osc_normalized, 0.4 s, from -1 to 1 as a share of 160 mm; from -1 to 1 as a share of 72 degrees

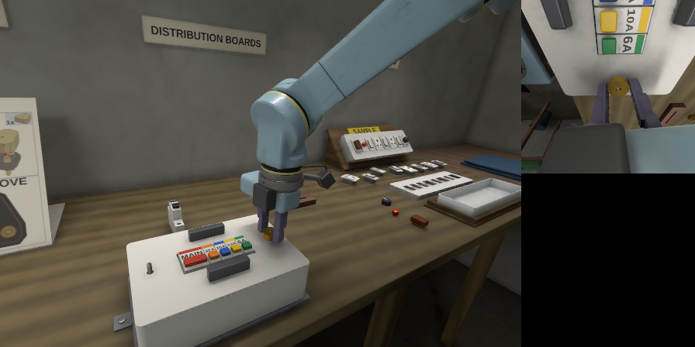R 407 24 90, 0 0 -100, 98 20 0, 28. Camera 106 238 333, 81 -48 -35, -49 -87 6

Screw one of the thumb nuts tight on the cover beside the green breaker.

[0.001, 0.028, -0.002, 0.000, 0.002, -0.274, 0.35]
